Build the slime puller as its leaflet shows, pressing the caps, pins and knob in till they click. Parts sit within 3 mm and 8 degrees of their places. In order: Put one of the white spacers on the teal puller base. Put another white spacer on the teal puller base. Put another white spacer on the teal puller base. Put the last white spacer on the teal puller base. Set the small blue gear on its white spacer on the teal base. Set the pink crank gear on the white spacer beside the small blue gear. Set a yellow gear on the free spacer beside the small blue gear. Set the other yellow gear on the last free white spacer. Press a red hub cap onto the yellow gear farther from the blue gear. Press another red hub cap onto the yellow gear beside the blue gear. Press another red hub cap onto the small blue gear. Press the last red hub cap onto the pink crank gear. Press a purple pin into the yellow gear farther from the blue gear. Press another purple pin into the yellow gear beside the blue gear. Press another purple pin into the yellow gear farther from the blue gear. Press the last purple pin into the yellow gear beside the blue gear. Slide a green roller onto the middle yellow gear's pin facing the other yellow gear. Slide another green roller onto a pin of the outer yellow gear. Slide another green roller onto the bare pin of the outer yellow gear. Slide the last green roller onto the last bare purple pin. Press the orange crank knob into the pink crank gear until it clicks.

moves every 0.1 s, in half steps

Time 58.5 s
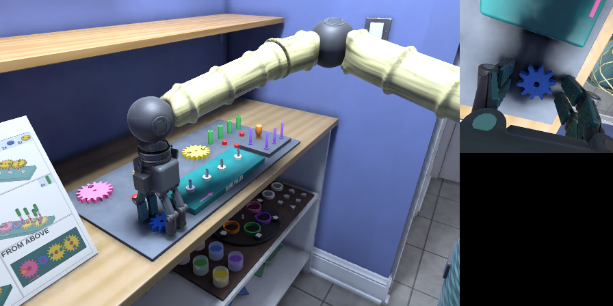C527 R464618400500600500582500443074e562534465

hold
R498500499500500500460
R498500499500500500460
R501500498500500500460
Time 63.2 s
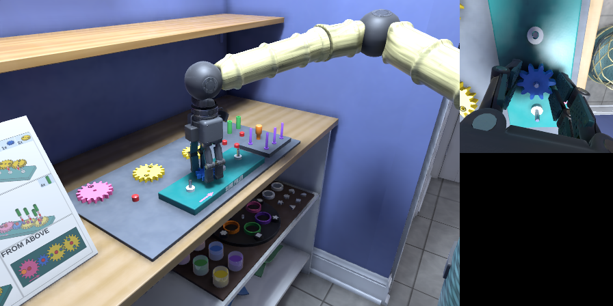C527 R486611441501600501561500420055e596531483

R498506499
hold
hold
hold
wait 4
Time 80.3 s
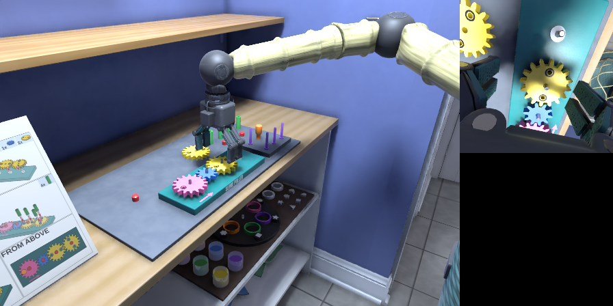C527 R492607461501600500579500438106e607533487

R451496575500436500500e469520496
R452502574500432500500e465524495
R450504573502432501500e461522493
R455516569502438501500
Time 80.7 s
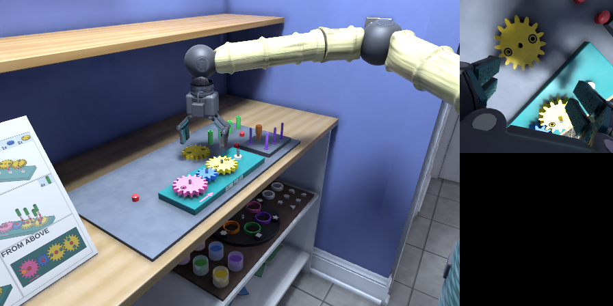C527 R481608477501600499599499484106e599538485

R461526560502448501500
R474534541502464501500
R486532520502480501500
R495518507502490501500
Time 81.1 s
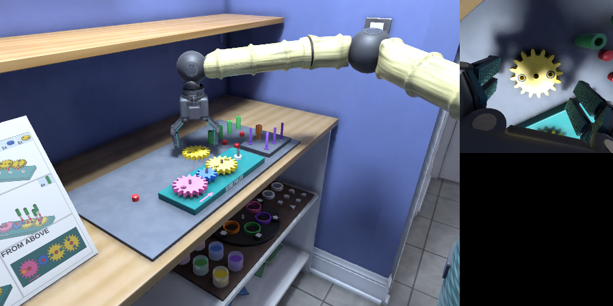C527 R475614486502600499599499513106e593543484

R499504502
hold
hold
R500512500
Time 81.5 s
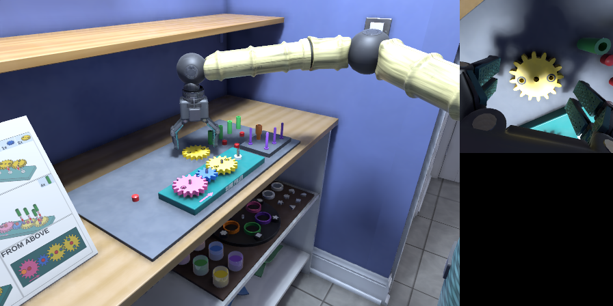C527 R475615487501600500599499515106e593543484

R500524500502502501500
R500526500
R500518500
hold
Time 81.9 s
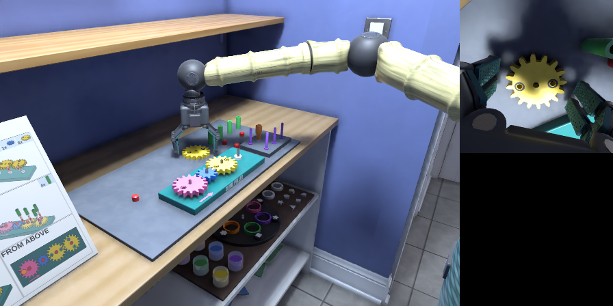C527 R475620487501600500599499514106e593545484

R499502497
hold
hold
R500498500500500500460
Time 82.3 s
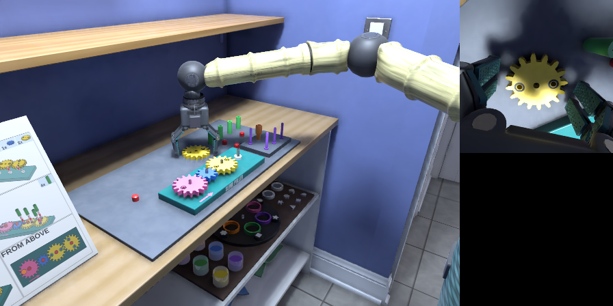C527 R475620487501600500599499514106e593545484

R500498500500500500460
R500498500500500500460
R501500498500500500460
R499500497500500500490
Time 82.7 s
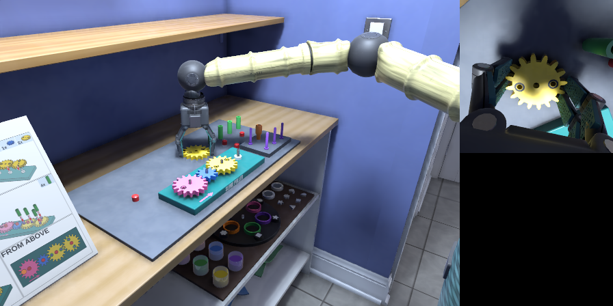C527 R475620487501600500599499514081e593545484

R498490499500500500490
R504476498500502500490
R523464487500516500500
R546458476500534500500
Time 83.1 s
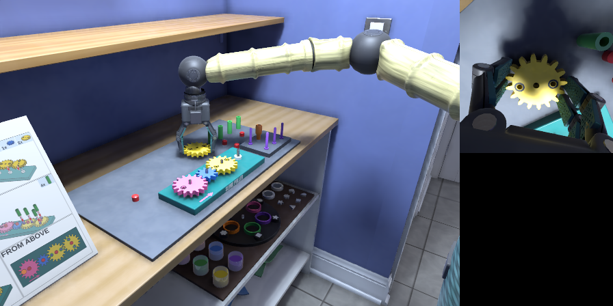C527 R476617486501600500599499511081e596542485

R559456470500548500500
R562460470498558499500
R560466469498562499500
R560474469498560499500e556482510
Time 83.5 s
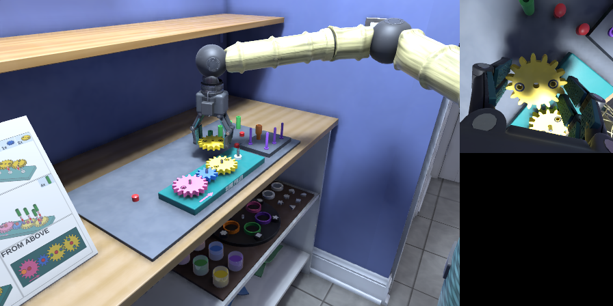C527 R490607479500600501595500467081e609536488

R561486467498558499500e554494510
R560494469498554499500
R554502474498542499500
R543504476498528499500
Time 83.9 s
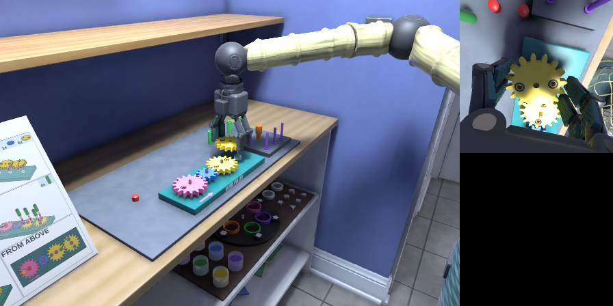C527 R503605473500600501575501434081e621534490

R529504483498518499500
R516500491498510499500
R508500496
hold
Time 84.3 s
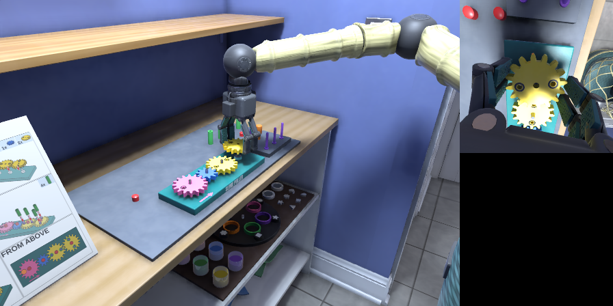C527 R507606471500600500569500428081e625534490

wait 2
R498500499
hold
R499504497
R499508497
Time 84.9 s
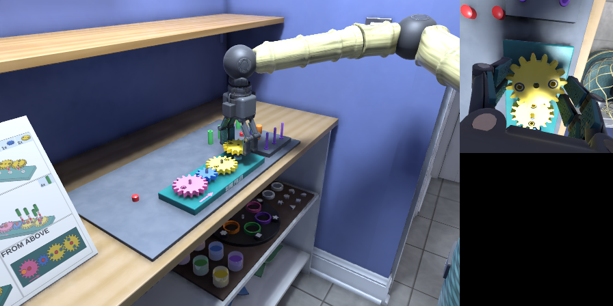C527 R507607471500600500569500428081e625534490

R498510499
R500508500
R500510500
R501510498
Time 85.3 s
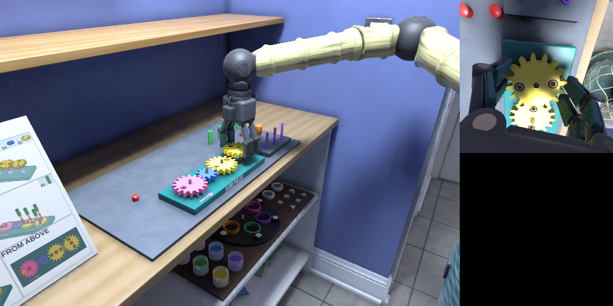C527 R507609471501600500569500428081e624535490

R499510497
R498508499
R498508499
R500510500
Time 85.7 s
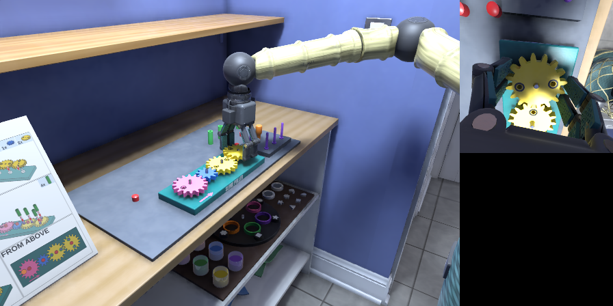C527 R507611471500600500569500428081e624536490

R500510500
R500506500
R499502497
hold
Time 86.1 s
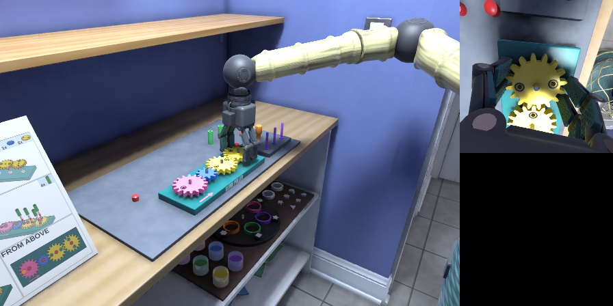C527 R507613471500600500569500428081e624536490

hold
R500502500501500498525
hold
R498500499500500500500
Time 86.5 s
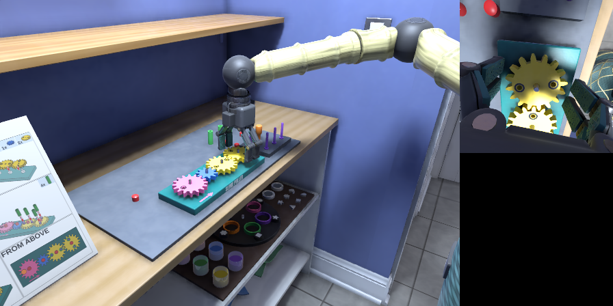C527 R507613471501600501569500428106e623536490

hold
R501496498
R501478498
R500460500
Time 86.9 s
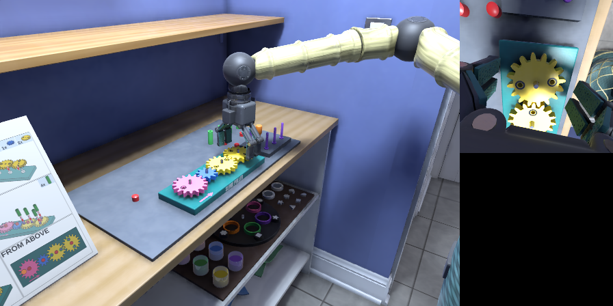C527 R507610471501600500569500428106e624535490

R498458499
R499466497
R501480498
R500494500
